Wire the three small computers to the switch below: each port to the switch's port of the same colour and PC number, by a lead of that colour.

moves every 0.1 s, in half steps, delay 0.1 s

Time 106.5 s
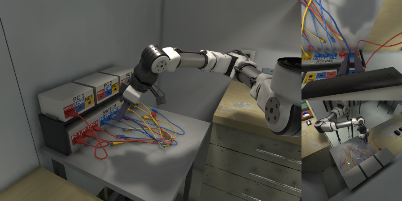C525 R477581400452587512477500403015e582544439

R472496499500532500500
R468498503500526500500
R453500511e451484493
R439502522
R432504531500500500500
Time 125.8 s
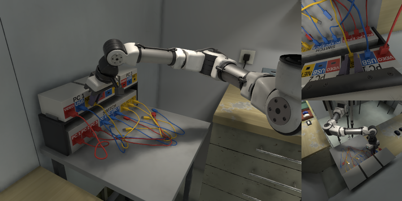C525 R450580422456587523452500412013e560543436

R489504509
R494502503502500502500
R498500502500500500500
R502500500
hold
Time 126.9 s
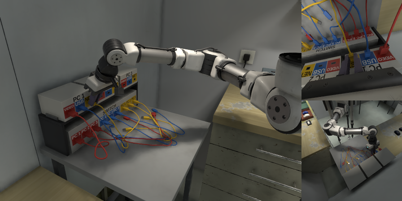C525 R449580422457587524452500412015e560543436

R500498498
R511490493
R521480488
R542466484
R562460481500496500503
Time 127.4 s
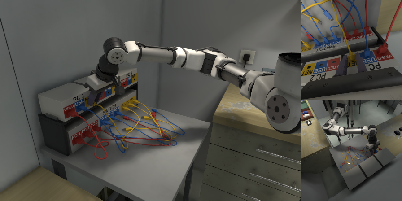C525 R451578422457587523452500412025e561542436

R586470489500486500500e583492513
R600486501500476500500e609504512
R612498508500472500500
R616502509500470500500
R616504510500470500500
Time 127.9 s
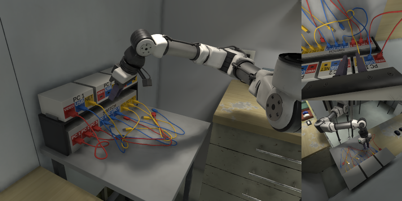C525 R473572420454587518465500406025e583542439

R612504510500472500500e623534477
R596504508500476500500e605528473
R574506506500480500500e577526474
R540512504500486498500e542518484
R514520503e515514494
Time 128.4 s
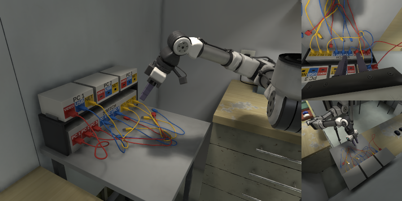C525 R498573423450586507486501401028e612551434

Re504506498
hold
R500500500
hold
hold
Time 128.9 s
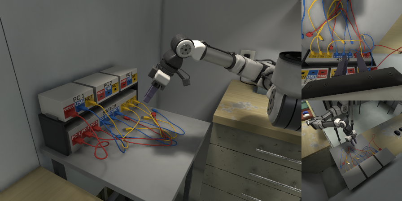C525 R500576423451587506489501401028e614553433

hold
R500500500500500500472
hold
R500500500
hold
hold
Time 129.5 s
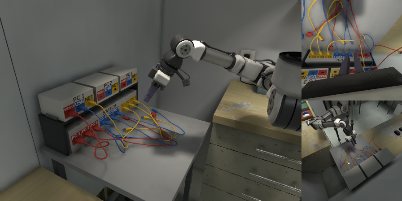C525 R500576423451587506489501401006e614553433

hold
R496506502
R490514503500498500500
R477532506
R465554508500496502500
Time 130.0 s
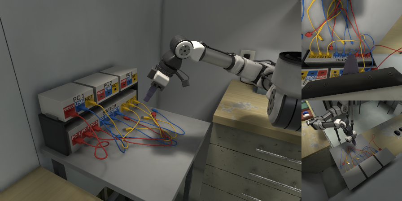C525 R499577424451587506490501401000e613553433

R457572509e469532505
R453580507
R453582505
R453584503
R453584505500500500500
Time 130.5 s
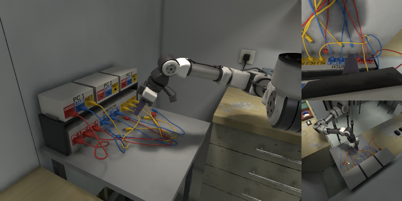C525 R488594425450587504491500400000e606562434

R453582505e460534500
R457574503
R466560502
R480542502
R494524501
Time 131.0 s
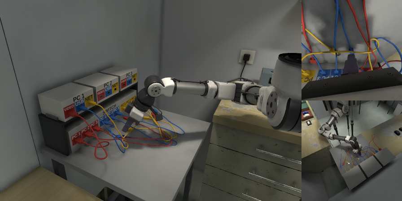C525 R477614426450587504491500400000e596571433

R502510500500500500527
hold
hold
hold
hold
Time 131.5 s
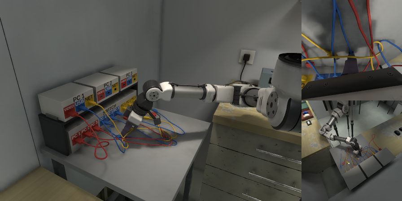C525 R476617426450587504492500400003e596573433

hold
hold
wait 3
R496506500500502500500
R492510501
R490514501
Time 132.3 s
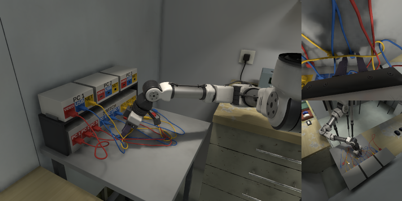C525 R476618426450587505491500400027e595573433

R492512501
hold
R498502500
hold
R498500500500502498473
hold
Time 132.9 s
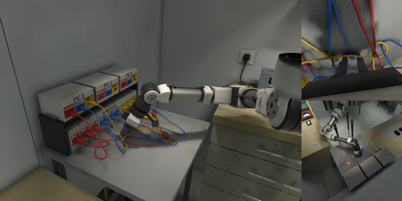C525 R475620427450587505491500400027e594575433

R500500500500500500500
hold
hold
hold
hold
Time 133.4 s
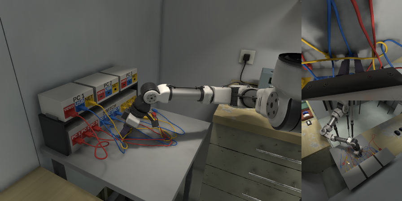C525 R475620427451587505490500400015e593574433

hold
R500488502
R502472502500502500500
R504446502500504500500e501468510
R506426505500506500500e500454514
R509412511500514500500
R512410517500520500500
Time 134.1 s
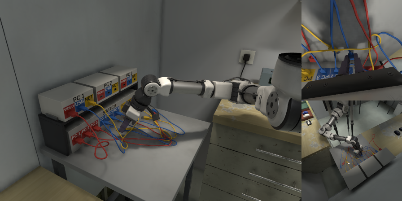C525 R475610427451587506488500401015e594569435

R513414528500528500500
R514418534500532500500
R512422538500536500500e493452509
R506430539500534500500e489450509
R488448539500524500500
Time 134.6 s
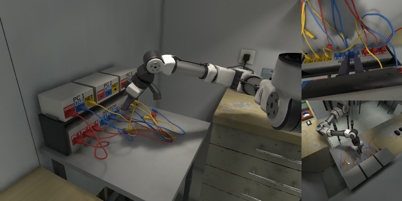C525 R478588434454587518464500407015e593558437

R472470537500514500500
R467488529
R472498519
R483500510
hold
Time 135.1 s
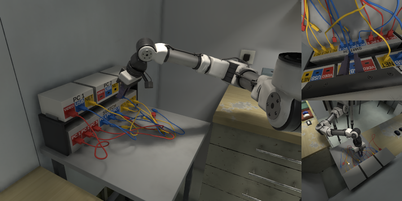C525 R473581442456587523453500412015e586552438

hold
hold
hold
R491498505
R483494508
R474494513
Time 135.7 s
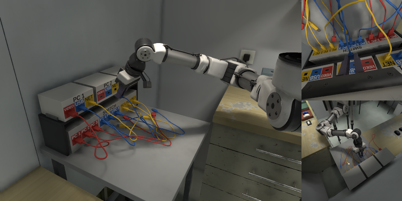C525 R472581443456587524453500412015e585552438

R474494513502502500500
R478496514
R483498510e484490500
R487500509
R487502507
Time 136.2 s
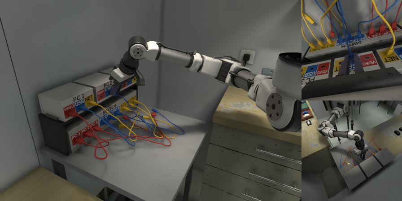C525 R466580446456586525452501412015e579551438

R487504505
R485504508502500502500
R481504512
R476506514502500504500
R476506514
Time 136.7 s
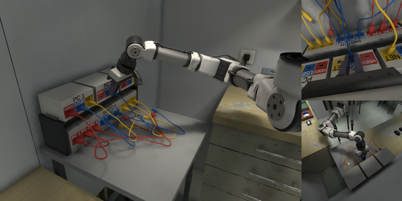C525 R464580447457587525452501412015e577550438

hold
R483506510503500506500
R485506510
R489504507502500504500
R496502504500500502500
R500502500
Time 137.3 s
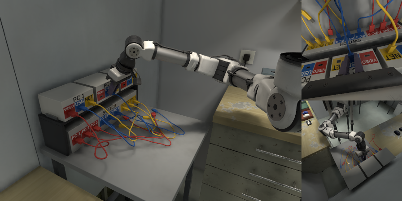C525 R463580447457587524452501412015e576551438

R502502498500500500500
hold
R502500498
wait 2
R498500500
R494502503500500500512
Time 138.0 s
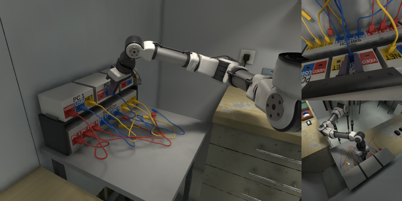C525 R463580447456587524452500412015e576551438

hold
R494502503500500500500
hold
hold
hold
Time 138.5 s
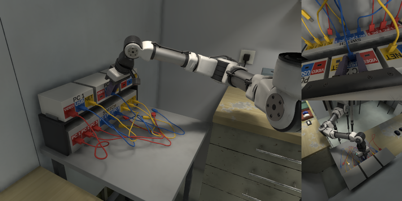C525 R462580448457587524452500412027e575551438

R504496500
R509492495e512492501
R519482490e520488502
R536468484e530486503
R556460482500500500473e546484501
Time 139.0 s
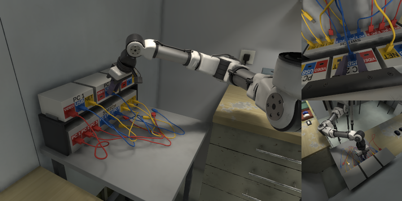C525 R465577446456587524452500412027e577549438

R576470488500504500500e568492499
R591484500500508500500e583500497
R602504507500510500500e594514490
R601504513500510500500e590514486
R587502511500510500500e580510483
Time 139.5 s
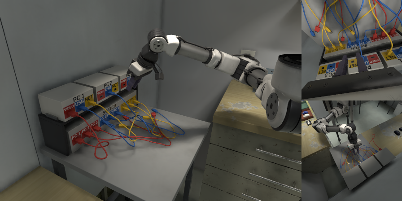C525 R486573446457586527447501415027e595549438

R565510509498508498500
R533510510
R511520507
hold
R500506502
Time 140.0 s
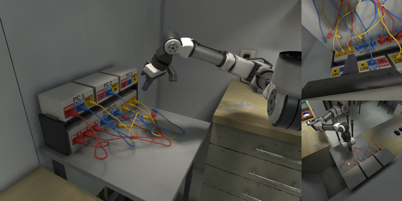C525 R497575448459587528444501417000e608552435

hold
hold
R487506507500502500500
R474514513500504500500
R459534522500506500500
R453552529500506500500
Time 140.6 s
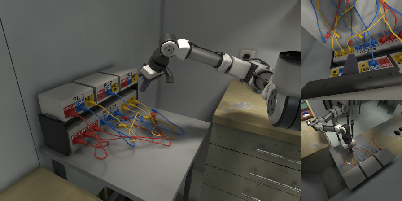C525 R494578450460587529442501418000e606553435

R452572531500504500500
R456584531
R458592532e468544501
R458594532e466538500
R460590532
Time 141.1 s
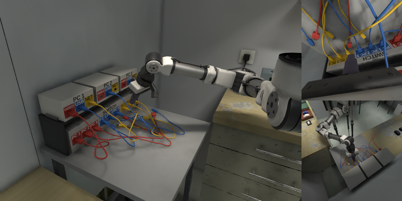C525 R483595457461587530440500420000e596561436

R463580528
R469568523
R478552518
R487534511
R496522504
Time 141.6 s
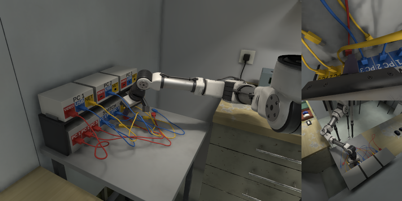C525 R475615464460587530440500420000e588570435

R505510492e508502499
R512504483e516498500
R517504478
R518502478
R516498484
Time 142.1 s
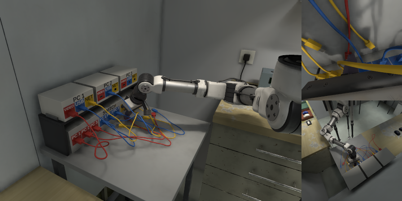C525 R476617461460587530440500420000e589571435

R513492493
R516492500
R520496502500500500534
R514498502
R506500501
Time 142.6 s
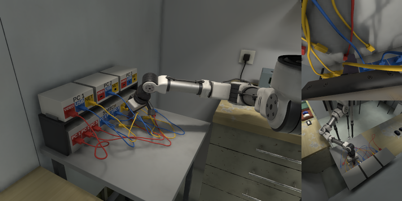C525 R481616460460587530440500420000e594572434

hold
hold
hold
hold
hold
R504500502500512500500
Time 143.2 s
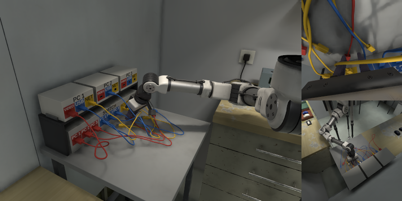C525 R481616460460587530440500420034e594572434

R508500505500524500500
R509500507500530500500
R509500509500532500500e490500501
R507502509500528500500e486498502
R503504510500522500500
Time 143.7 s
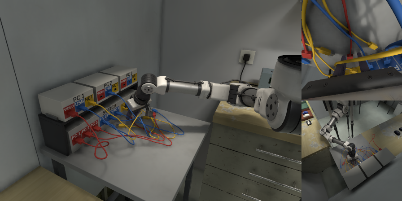C525 R482616461466587537427500432034e592573434

R497510514500512500500
R490514519
R488514519500502498497
R488512515
hold
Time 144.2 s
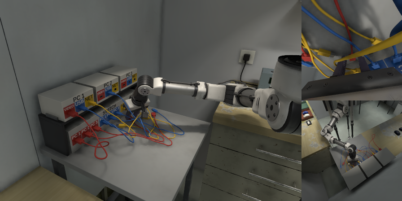C525 R481619465471587540420500440034e589573434

R498502504
hold
R498500502500498502469
hold
R500500500500500500500
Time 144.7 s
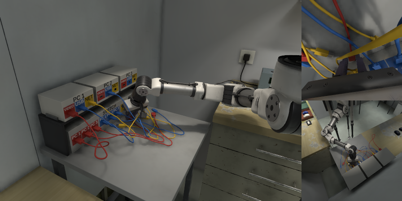C525 R480620466471587540420501440024e588574434

hold
hold
hold
R501498490500486500500
R502496482500474500500
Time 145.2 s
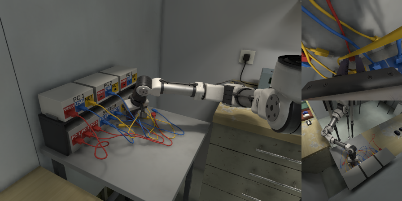C525 R480620466471587540420500440020e588574434

R505494476500466500500e532492499
R505492476500464500500e532488499
R508486479500466500500e532488499
R510476479500472500500e528490499
R514452481500480500500e526478503
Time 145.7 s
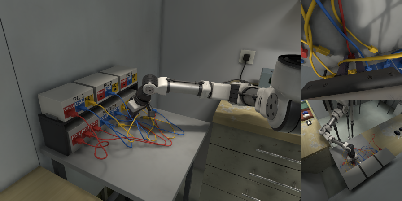C525 R482618461461587531439501421020e595572434

R516424482500486500500e523462507
R512402481498490500500e517452510
R504388482498492500500e503444512
R498384484500494500500e493438513
R494386483500496500500e485436512
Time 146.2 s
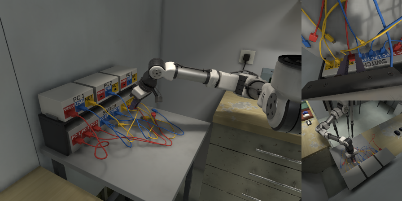C525 R485598456457587525450500414020e599562436

R488400477500496500500e479446510
R483418468e477454508
R474448447e467468507
R464476426e459478506
R455494413e447490504
